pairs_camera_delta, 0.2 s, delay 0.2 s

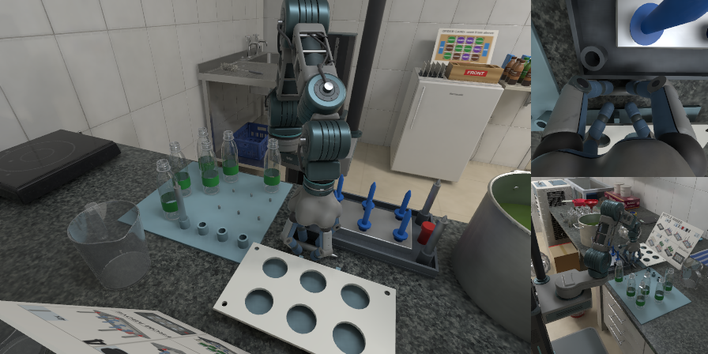R 100 155 603, -2 84 55, 35 52 -78, 36, tips 0 -28 157, 28 0 158, 0 27 158, -28 0 158. Base. Camera 484, 1 -84 -55

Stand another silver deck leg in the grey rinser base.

position x=-3 y=+5 z=-4 rotation rx=-0.1 ry=+0.0 rz=+0.0 grip=+1 thumb thumb_x=+0 thumb_y=+0 thumb_z=+0 index index_x=+0 index_y=+0 index_z=+0 middle middle_x=+0 middle_y=+0 middle_z=+0 ring ring_x=+0 ring_y=+0 ring_z=+0 | base forward=+0 left=+0 turn_left=+0.0
